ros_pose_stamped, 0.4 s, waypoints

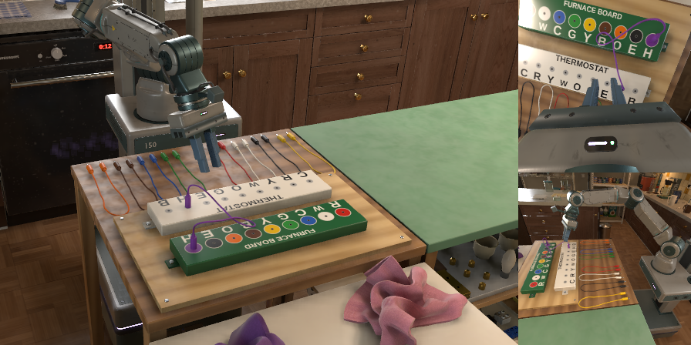R 706 -89 136, 32 16 -93, 36 -93 -4, 22. Base. Camera 1795 -504 770, -79 38 -49, 41 91 5
pose: {position: {x: 0.7059, y: -0.0893, z: 0.1357}, orientation: {x: -0.967, y: -0.178, z: -0.176, w: 0.052}}
gripper: {position: 0.0216}
base: {forward: 0.0000, left: 0.0000, turn_left: 0.000}

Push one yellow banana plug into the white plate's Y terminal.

pose: {position: {x: 0.6155, y: 0.0262, z: 0.1232}, orientation: {x: -0.991, y: -0.129, z: -0.005, w: 0.030}}
